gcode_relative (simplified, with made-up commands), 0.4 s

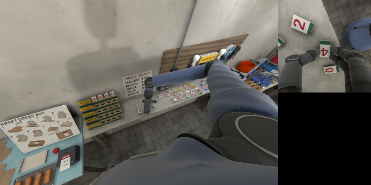R 580 -292 22, -1 0 -100, -87 49 0, 28, tips 0 -25 175, 15 26 177, -15 26 177. Base. Head -21 49. Camera 129 -35 884, 61 -23 -76, -36 -93 0

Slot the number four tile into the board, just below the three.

G91 G1 X0.5 Y26.9 Z27.2 A4.7 B-1.7 C0.5 S14.0
